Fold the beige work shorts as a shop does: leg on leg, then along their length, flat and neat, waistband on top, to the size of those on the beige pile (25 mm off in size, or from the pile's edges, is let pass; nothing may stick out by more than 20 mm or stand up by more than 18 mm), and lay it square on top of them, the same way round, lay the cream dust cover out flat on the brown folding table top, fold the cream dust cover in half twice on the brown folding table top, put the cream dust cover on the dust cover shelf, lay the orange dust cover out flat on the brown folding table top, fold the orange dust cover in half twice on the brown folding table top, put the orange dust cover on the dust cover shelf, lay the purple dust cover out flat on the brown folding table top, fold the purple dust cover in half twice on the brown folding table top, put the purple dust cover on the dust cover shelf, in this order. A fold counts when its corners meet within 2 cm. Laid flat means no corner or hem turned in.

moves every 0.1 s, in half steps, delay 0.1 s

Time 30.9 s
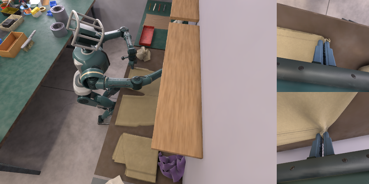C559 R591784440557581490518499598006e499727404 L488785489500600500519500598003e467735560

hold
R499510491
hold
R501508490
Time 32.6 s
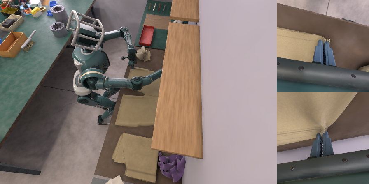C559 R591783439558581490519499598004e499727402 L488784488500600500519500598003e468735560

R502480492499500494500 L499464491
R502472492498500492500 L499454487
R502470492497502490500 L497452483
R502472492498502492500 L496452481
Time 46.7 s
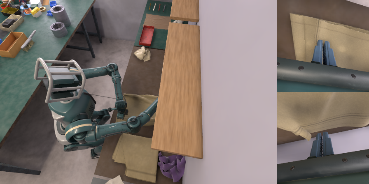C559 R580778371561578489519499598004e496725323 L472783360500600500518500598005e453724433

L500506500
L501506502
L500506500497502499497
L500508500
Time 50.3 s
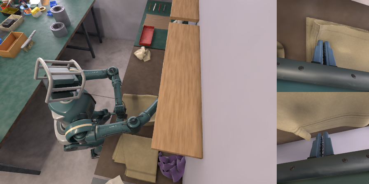C559 R580778371561578489519499598004e496725323 L471785352500600501518499598004e454726424

L495502484497500499500
L497502483
L495502484
L496502486
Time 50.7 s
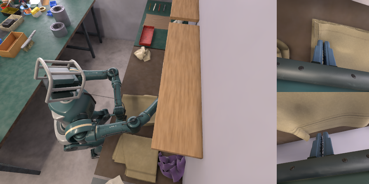C559 R580778371561578489519499598004e496725323 L470785349500600500518500598004e454726422

L497502488
L497502490
L498502492
hold
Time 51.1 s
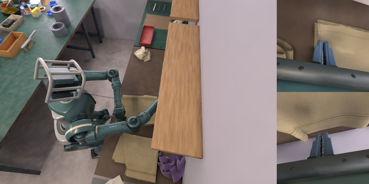C559 R580778371561578489519499598004e496725323 L470785347500600500518500598004e454726420

hold
R500504500
R499510498
R500516496
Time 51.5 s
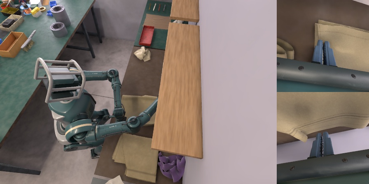C559 R580779371561578489519499598004e496725323 L470785347500600500518500598004e454726420

R499518491
R496512486
R496506481
R497502479
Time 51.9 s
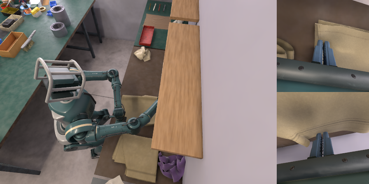C559 R579782369561578489519499598004e496726320 L470785347500600500518500598004e454726420

R495500480499498503500
R496500477
R497500479500500500500
R497500479
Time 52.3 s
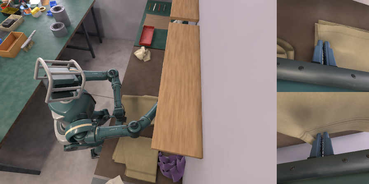C559 R578782364561579489518499598004e497725314 L470785347500600500518500598004e454726420

R495500480
R495500480
R497500479
R497502479
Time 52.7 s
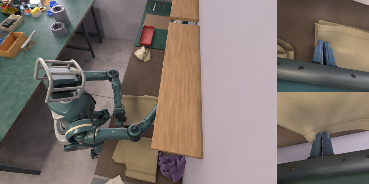C559 R577782360561578489519499598004e497725309 L470785347500600500518500598004e454726420

R496502481
R497500488
R499500491
hold
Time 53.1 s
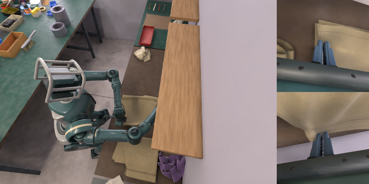C559 R577782357561578489519499598004e497724306 L470785347500600500518500598004e454726420

hold
hold
R498490501499500498540 L498486501500502500540
R494478501499500498540 L500468507500502500540
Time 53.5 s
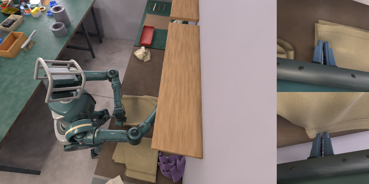C559 R577781357561578489519499598008e497724306 L470784347500600500519500598009e454726420

R488464503500500496540 L502450520500500500540
R480460505500498496540 L505440532500498500540
R468466509501490502534 L508444546500492500533
R458476515500484507500 L512456557500486500500
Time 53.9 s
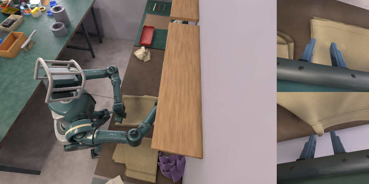C559 R572773358563577491515499599044e497720301 L471772353500600500516500599045e454720427

R452484516500484507500 L515464565500484500500
R450486517500486507500 L517468569500486500500
R448488518501488506500 L515472570500488500500
R448488518501490506500 L516476572501488502500e481484555
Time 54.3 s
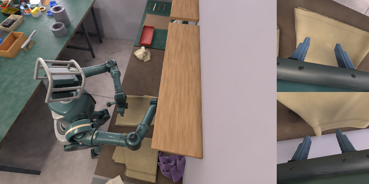C559 R561770361560580498505500600060e496717296 L474765368501600499506501600060e450717440

R450488517501490506500 L516478572501488502500e477486557
R449488516500488507500 L516478572500490500500e475488556
R449488516500488507500 L516480572500490500500
R450486517500488507500 L516482572500488500500
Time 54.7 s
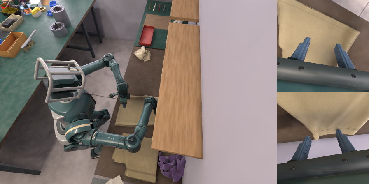C559 R550767365556583503496500600060e495715293 L477760384500600499497501600060e445715452

R450484517499488514500e497480499 L515486574500486500500
R447484517496488521500 L515488574500486500500
R445484516494486526500 L515488574501486502500
R446484515494486526500 L517490573503486501500
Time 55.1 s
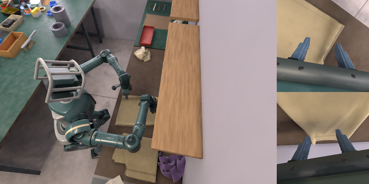C559 R538764368543590505486501599060e495712293 L480757400500600499487501599060e438715462

R448484514494488526500 L517492573502488499500
R449482516494488526500 L517492573500488500500
R450480513496488525500 L515492574500486500500
R449480511496488525500 L515492574500486500500
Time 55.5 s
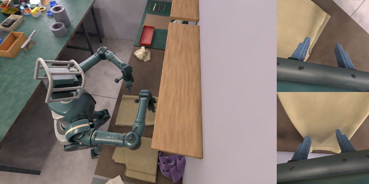C559 R527760371525597505477501597060e495710296 L483755417500600499477501597060e431715469

R449480511495488524500 L515494574500488500500
R451480512495488524500 L517496573500488500500e473496525
R457482509494490522500 L516498567502488499500e477494520
R461484509495490519500 L512498557502490499500e481498515
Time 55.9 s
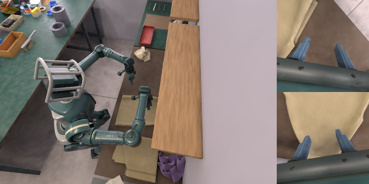C559 R516755373508600502468500595060e495707299 L486754432501600499468501595060e426715475

R472488507496492514500 L509500543500494500500e487500510
R481492504499496510500 L506498531500496500500
R489494502 L504498514
hold
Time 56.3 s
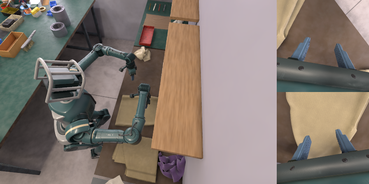C559 R512753374500600501464499593060e495707301 L488754439501600499465501594060e424715476

L500500500
hold
B500500499
B500503493
B501509481
B503516466
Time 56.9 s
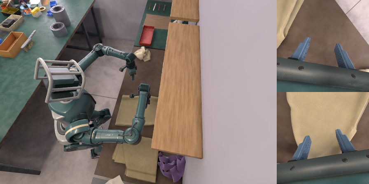C559 R512753373500600501466499594060e493707300 L489754439501600499466501594060e426715477

B504522454
B505527443
B506530436
B507533429
